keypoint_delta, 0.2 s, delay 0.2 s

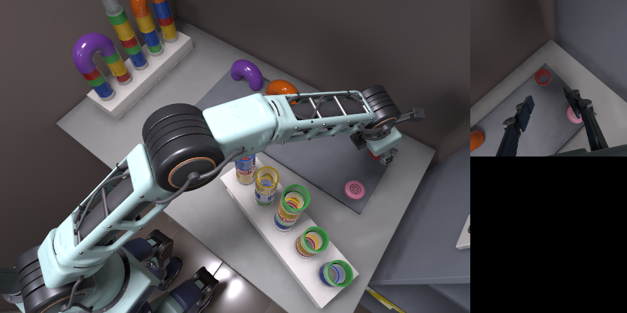R 344 671 341, 41 89 19, 41 0 -91, 70. Base. Camera 827, -4 90 43, 100 5 0

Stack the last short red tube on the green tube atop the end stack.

R549569535518488510522487512
